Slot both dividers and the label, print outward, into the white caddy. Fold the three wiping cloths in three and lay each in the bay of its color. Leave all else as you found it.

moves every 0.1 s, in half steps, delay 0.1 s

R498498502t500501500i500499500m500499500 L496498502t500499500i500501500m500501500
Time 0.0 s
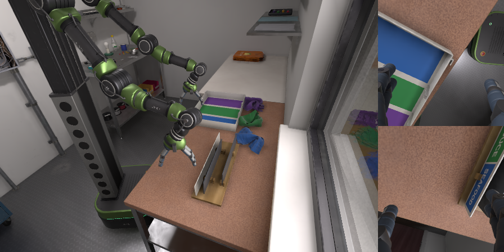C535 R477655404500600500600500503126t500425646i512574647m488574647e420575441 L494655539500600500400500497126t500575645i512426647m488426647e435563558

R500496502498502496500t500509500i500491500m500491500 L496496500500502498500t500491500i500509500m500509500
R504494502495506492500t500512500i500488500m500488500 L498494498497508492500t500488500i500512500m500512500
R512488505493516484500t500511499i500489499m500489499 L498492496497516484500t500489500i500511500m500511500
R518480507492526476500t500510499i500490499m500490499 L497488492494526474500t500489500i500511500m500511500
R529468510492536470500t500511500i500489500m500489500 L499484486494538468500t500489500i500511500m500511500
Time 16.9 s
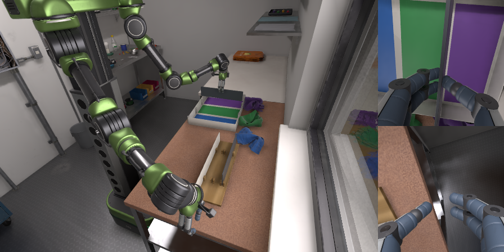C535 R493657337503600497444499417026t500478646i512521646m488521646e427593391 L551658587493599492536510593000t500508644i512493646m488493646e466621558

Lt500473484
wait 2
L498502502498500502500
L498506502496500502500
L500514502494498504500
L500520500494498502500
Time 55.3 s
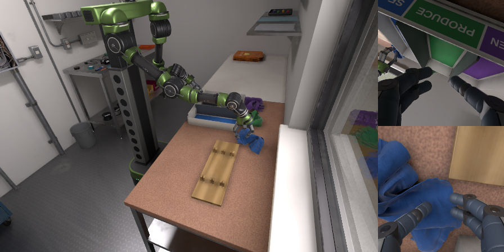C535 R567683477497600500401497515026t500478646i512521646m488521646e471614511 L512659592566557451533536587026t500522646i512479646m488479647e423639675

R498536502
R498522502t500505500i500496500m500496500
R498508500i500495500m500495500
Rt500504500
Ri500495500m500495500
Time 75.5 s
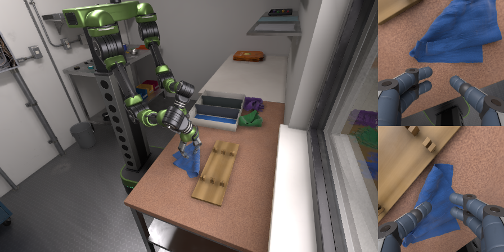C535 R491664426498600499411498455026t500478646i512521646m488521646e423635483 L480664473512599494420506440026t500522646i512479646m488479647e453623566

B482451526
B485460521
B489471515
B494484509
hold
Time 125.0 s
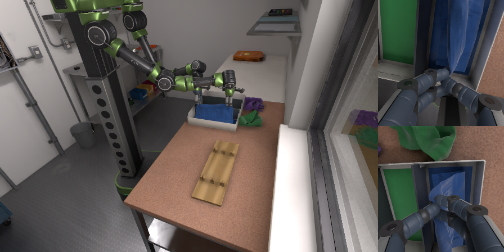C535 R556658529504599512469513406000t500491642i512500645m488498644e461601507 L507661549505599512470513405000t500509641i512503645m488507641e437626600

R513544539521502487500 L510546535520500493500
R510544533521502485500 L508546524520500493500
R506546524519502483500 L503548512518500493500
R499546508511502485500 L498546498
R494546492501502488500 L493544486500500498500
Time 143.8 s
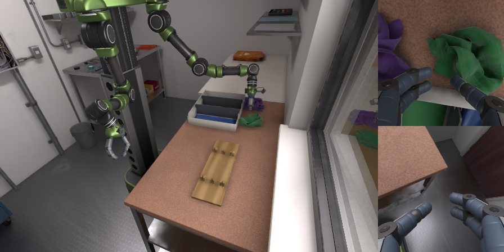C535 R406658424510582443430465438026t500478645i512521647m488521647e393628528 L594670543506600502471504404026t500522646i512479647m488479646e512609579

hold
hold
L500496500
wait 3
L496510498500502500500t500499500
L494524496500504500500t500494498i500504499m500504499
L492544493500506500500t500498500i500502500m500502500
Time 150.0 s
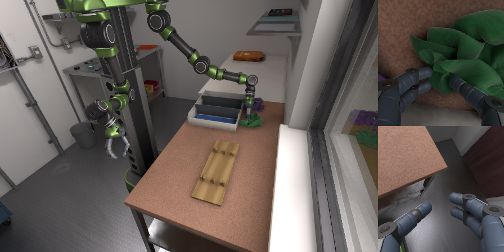C535 R405658424510582443430465438026t500478645i512521647m488521647e393628528 L593688542506600502467504406025t500521645i512479647m488479647e516605578

Lt500497501i500506500m500506500
Lt500496501i500506500m500506500
Lt500495500i500506500m500506500
Lt500500499i500506500m500506500
L498508504502500500500t500501500i500506500m500506500
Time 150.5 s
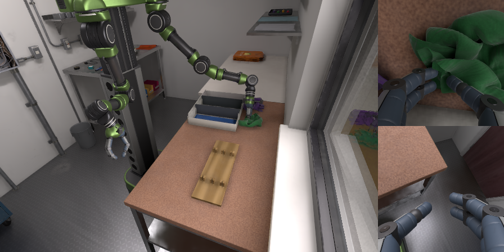C535 R405658424510582443430465438026t500478645i512521647m488521647e393628528 L593688542506600501467503406011t500516646i512488647m488487647e516605578

Li500506499m500506499
Li500506500m500506500
Lt500501501i500506500m500506500
Li500506500m500505500
Li500502499m500501499
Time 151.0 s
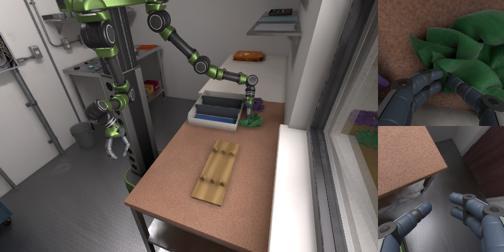C535 R405658424510582443430465438026t500478645i512521647m488521647e393628528 L593688542506600501467503406005t500517645i512496647m488495647e516605578

Lt500488496i500510495m500510495
Lt500476489i500519489m500519490
Lt500469482i500524485m500524486
hold
L494504500t500474484
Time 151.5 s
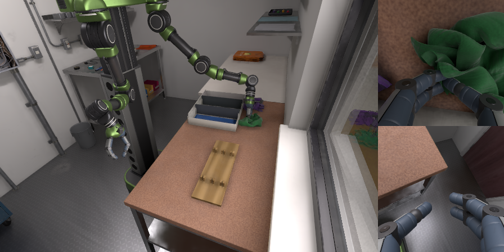C535 R406658424510582443430465438026t500478645i512521647m488521647e393628528 L593689542507600502467504406000t500512643i512503644m488499645e516605578

Li500517489
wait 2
L494500500
L494494500
L494480498
L496464498
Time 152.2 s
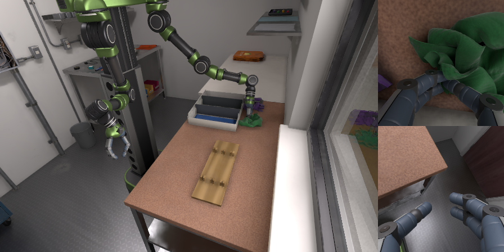C535 R406658424510582443430465438026t500478645i512521647m488521647e393628528 L593688542506600502467504406000t500511643i512505643m488499645e515605578

L498442494
L501422492498500502500
L503406486
L505394484498498504500
L505388482498498504500
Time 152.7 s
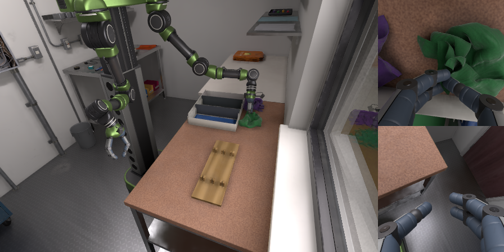C535 R406658424510582443430465438026t500478645i512521647m488521647e393628528 L593676541506600501467503406000t500511643i512504643m488499645e513608578

L505386482498498506500
L505384480
L505384480498500504500
L500386476
L496390472498500502500
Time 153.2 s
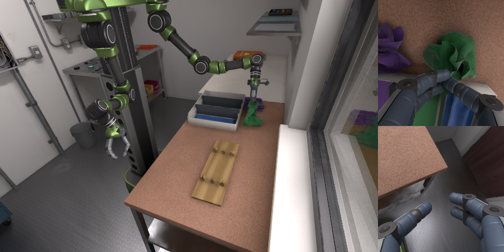C535 R406658424510582443430465438026t500478645i512521647m488521647e393628528 L595652536503600500468501405000t500511643i512504643m488499645e516604576

L488394463496498498500
L481398455494498496500
L473402448494500492500
L468404444493500490500
L466404442491500489500
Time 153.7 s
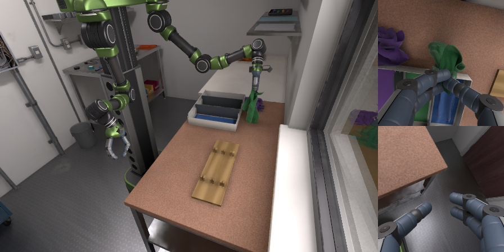C535 R406658424510582443430465438026t500478645i512521647m488521647e393628528 L593629528504600497469499405000t500511643i512504643m488499645e518601572

L466404440491500489500
L468406440491500489500
L468408440493500488500
L470414446493500488500
L473424454493500490500t500475485
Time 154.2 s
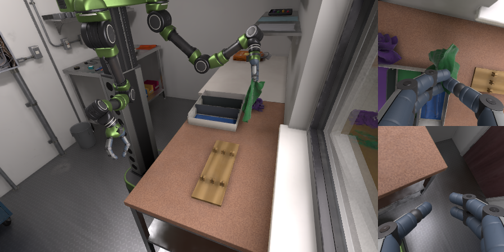C535 R406658424510582443430465438026t500478645i512521647m488521647e393628528 L586609515513599492469496405000t500511643i512504643m488499645e517600566

L478442465494500492500
L484460477
L491478489
L496490496
hold
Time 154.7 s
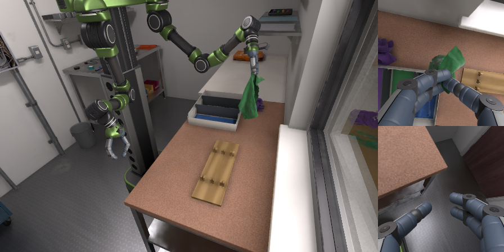C535 R406658424510582443430465438026t500478645i512521647m488521647e393628528 L582597507518598488468494405000t500511643i512504643m488499645e517597561

hold
hold
hold
hold
L498500502
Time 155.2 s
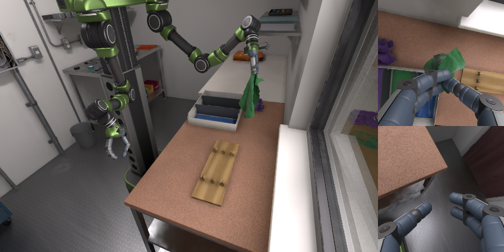C535 R406658424510582443430465438026t500478645i512521647m488521647e393628528 L582597507518598488468494405000t500511643i512504643m488499645e517597561

hold
hold
hold
hold
hold
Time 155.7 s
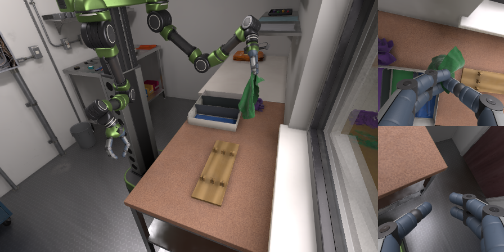C535 R406658424510582443430465438026t500478645i512521647m488521647e393628528 L582597507518598488468494405000t500511643i512504643m488499645e517597561

hold
hold
hold
hold
hold
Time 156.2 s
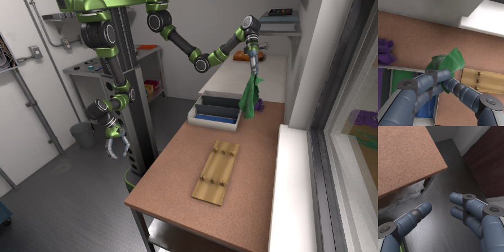C535 R406658424510582443430465438026t500478645i512521647m488521647e393628528 L582597507518598488468494405000t500511643i512504643m488499645e517597561

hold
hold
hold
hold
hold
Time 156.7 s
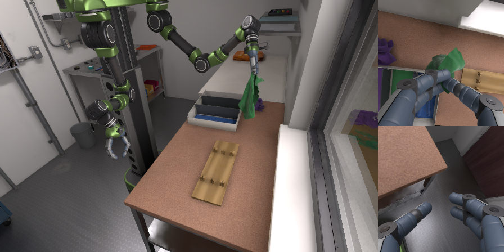C535 R406658424510582443430465438026t500478645i512521647m488521647e393628528 L582597507518598488468494405000t500511643i512504643m488499645e517597561

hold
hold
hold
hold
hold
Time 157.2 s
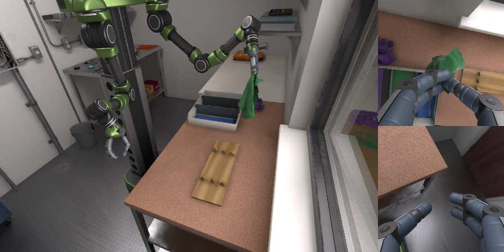C535 R406658424510582443430465438026t500478645i512521647m488521647e393628528 L582597507518598488468494405000t500511643i512504643m488499645e517597561

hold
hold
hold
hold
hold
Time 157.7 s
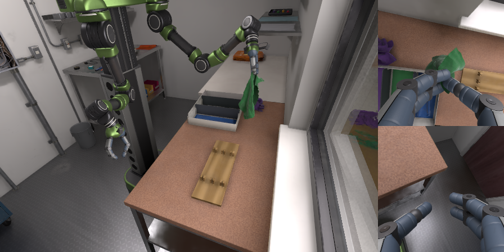C535 R406658424510582443430465438026t500478645i512521647m488521647e393628528 L582597507518598488468494405000t500511643i512504643m488499645e517597561

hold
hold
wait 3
L490498495498504498500
L477498485498508494500
L456498469495514492500
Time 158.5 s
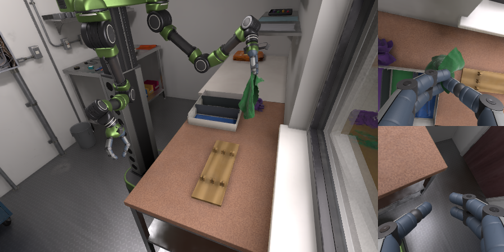C535 R406658424510582443430465438026t500478645i512521647m488521647e393628528 L582597507518598488468494405000t500511643i512504643m488499645e517597561

L439498452495518490500
L420498435495526488500
L407500426495530488500
L399500420495532488500
L399500418495532490500
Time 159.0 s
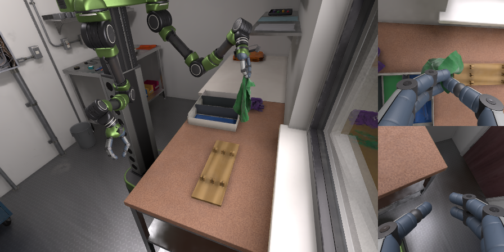C535 R406658424510582443430465438026t500478645i512521647m488521647e393628528 L567597494523595481452494413000t500511643i512504643m488499645e510602557

L399498418495534490500
L399498420494534492500
L399498420494534492500
L399500420492532493500
L399500418494532492500
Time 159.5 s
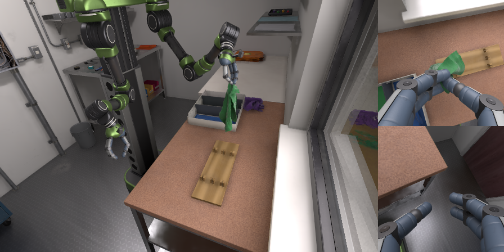C535 R406658424510582444430465438026t500478645i512521647m488521647e393628528 L545597476524593471431495428000t500511642i512504643m488499645e500605549

L401500418496532494500
L401498420498532496500
L399500422500532498500
L397504422504530502500
L395506425508528503500
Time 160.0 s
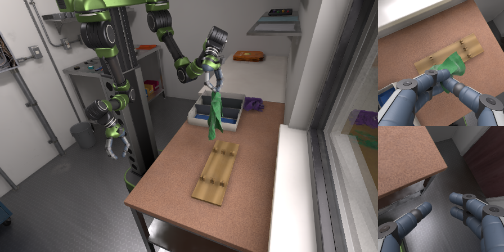C535 R406658424510582444430465438026t500478645i512521647m488521647e393628528 L524597458520591464416497446000t500511642i512504644m488499645e491605541

L395506427512524505500
L395508429514524507500
L395508427516522507500
L393508427516522507500
L393508427516522505500
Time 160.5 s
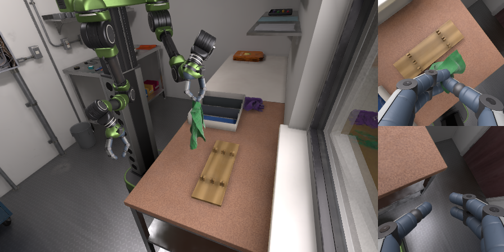C535 R405658424510582444430465438026t500478645i512521647m488521647e393628528 L501599441510595471408498462000t500511642i512504644m488499645e483599529

L393508429516522505500
L395508429516522503500
L395508429516522503500
L395510429514522503500
L397516432512520503500
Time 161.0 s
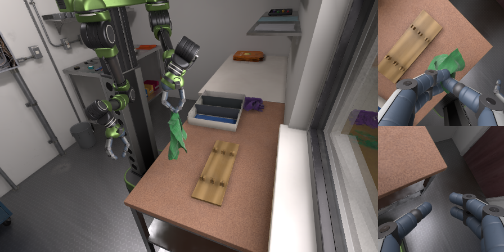C535 R405658424510582444430465438026t500478645i512521647m488521647e393628528 L478602425503599483403499477000t500511642i512504644m488499645e474586516

L408528442510518501500
L423544455508514501500
L449564479506508500500
L474580506508504501500
L500592538510500501500
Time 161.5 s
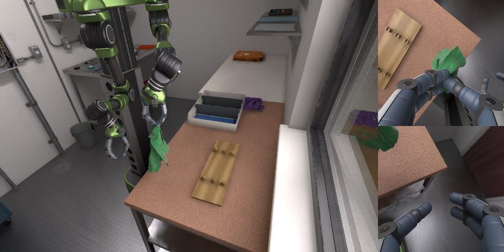C535 R405658424510582444430466438026t500478645i512521647m488521647e393628528 L461611415501600491401500488000t500511642i512504644m488499645e466570506

L520594561514500501500
L531592578
L536586588508498499500
L538584594
L538582596
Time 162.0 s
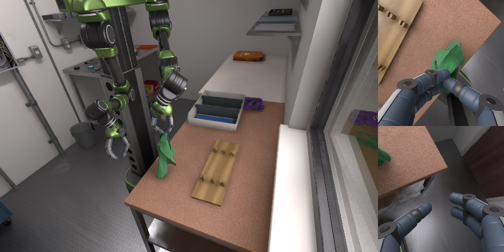C535 R406658424510582444430466438026t500478645i512521647m488521647e393628528 L466631428500600499401500488000t500511642i512504644m488499645e467586514

L540582596502498500500
L538582594502496500500
L538580594502490500500
L538576592500484500500
L538572590500470500500
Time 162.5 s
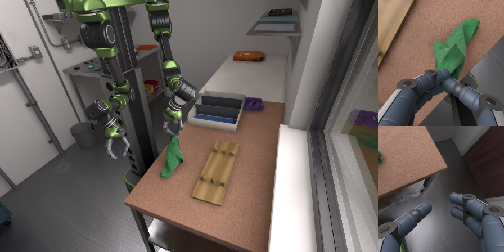C535 R405658424510582444430466438026t500478645i512521647m488521647e393628528 L474649448500600500401500484000t500511642i512504644m488499645e469606531

L536568586500458500500
L533564584500442500500
L533560582500434500500
L533558580500428500500
L533556578498428502500
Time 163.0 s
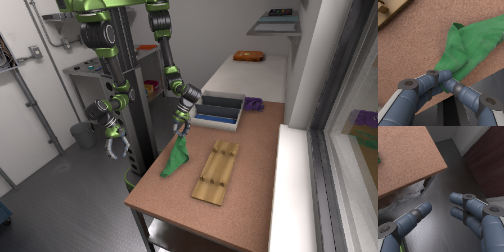C535 R405658424510582444430466438026t500478645i512521647m488521647e393628528 L482664466500600500414500449000t500510642i512507642m488499645e467621553

L531552574494428502500
L529548570490428505500
L524542563486428507500
L522538557480430507500t500476486
L519534553476430506500
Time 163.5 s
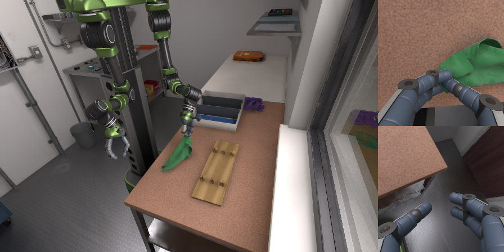C535 R406658424510582444430466438026t500478645i512521647m488521647e393628528 L488674481498600493453493412000t500510642i512507642m488499645e461629575

L517534551474432504500
L517532551474432500500
L517532549476432498500
L515530545478436495500
L513526539480444495500
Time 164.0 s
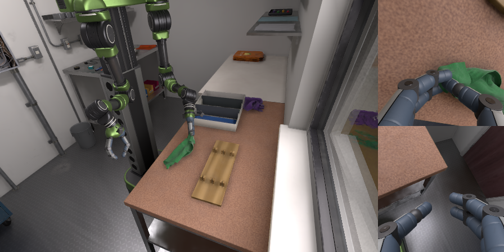C535 R406658424510582444430465438026t500478645i512521647m488521647e393628528 L493682491504597476503475403000t500509642i512507642m488499646e451632596

L510520529484458495500
L505512520488472497500
L503506510
L500502506498494498500
L500500502
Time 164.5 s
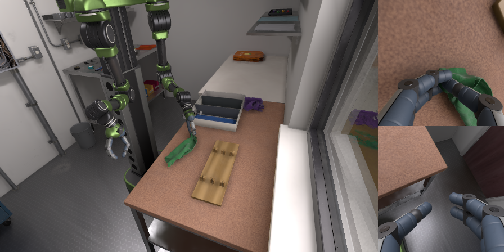C535 R406658424510582443430465438026t500478645i512521647m488521647e393628528 L495685496513594468526466410000t500509642i512507642m488499646e446630607

hold
hold
hold
R508500503502500500500
R522502507504498500500
R547504509510496499500
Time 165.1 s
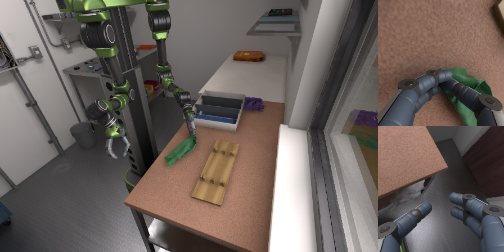C535 R406658424510582444430466438026t500478645i512521647m488521647e393628528 L495685496514594468526466410000t500509642i512507642m488499646e446630607

R569508514514496499500
R591512516520494501500
R608514521524492500500
R620514520526490500500
R624514522526490500500
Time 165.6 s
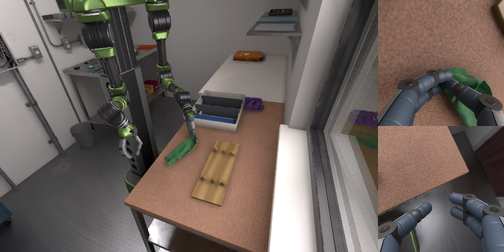C535 R424661427511589455432474431026t500478645i512521647m488521647e387629522 L495685496514594468526466410000t500509642i512507642m488499646e446630607

R626514522526490500500
R624514524526488500500
R624516524526488502500
R624516524526488502500
R624516524526488504500
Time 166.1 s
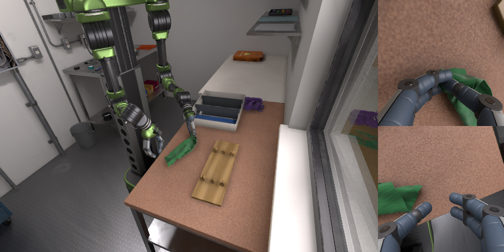C535 R451665432512596474439487422026t500478645i512521647m488521647e389632506 L495685496514594468526466410000t500509642i512507642m488499646e446630607

R622518526526490504500
R618522534525494508500
R611526541523498511500
R597528546519502511500
R579526545517504511500
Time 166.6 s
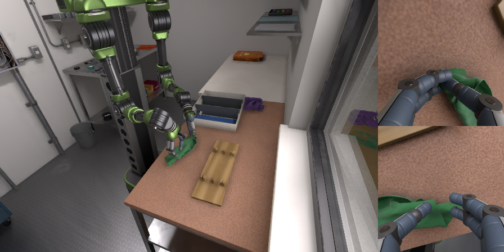C535 R476670439506600493443497418026t500478645i512521647m488521647e402630490 L495685496514594469526466410000t500509642i512507642m488499646e446630607

R556522536513504509500
R538514526
R519508515504502502500
hold
hold
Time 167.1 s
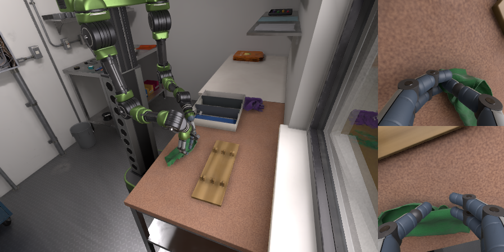C535 R487674446500600500441500419026t500478645i512521647m488521647e410629486 L495685496514594468526466410000t500509642i512507642m488499646e446630607

hold
R492498499498504500500
R484498497498510500500
R470498494498522500500
R455500493500532500500
R441500488500544502500
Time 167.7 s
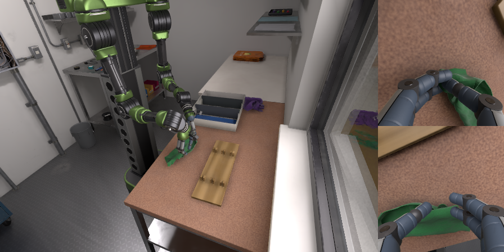C535 R485674445500600500437500423026t500478645i512521647m488521647e408629487 L495685496514594468526466410000t500509642i512507642m488499646e446630607

R429500487498552502500
R423500483498558502500
R421500485498558502500
R429500487498552502500
R439500490498544502500
